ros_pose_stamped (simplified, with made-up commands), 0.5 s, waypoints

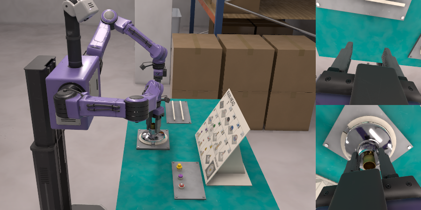R 408 25 67, 0 0 -100, -82 58 0, 43. L 417 326 157, 0 0 -100, 0 -100 0, 66. Base. Camera 473 -1591 937, -3 91 -42, 100 4 2
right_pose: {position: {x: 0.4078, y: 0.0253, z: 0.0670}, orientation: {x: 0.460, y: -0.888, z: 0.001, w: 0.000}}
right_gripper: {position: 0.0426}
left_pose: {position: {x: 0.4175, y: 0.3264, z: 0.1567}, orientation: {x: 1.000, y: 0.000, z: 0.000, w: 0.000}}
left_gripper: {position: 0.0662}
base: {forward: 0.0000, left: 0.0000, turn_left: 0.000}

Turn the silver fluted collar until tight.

right_pose: {position: {x: 0.4076, y: 0.0249, z: 0.0648}, orientation: {x: -0.032, y: -0.999, z: 0.001, w: 0.001}}
right_gripper: {position: 0.0327}
left_pose: {position: {x: 0.4174, y: 0.3264, z: 0.1567}, orientation: {x: 1.000, y: 0.000, z: 0.001, w: 0.001}}
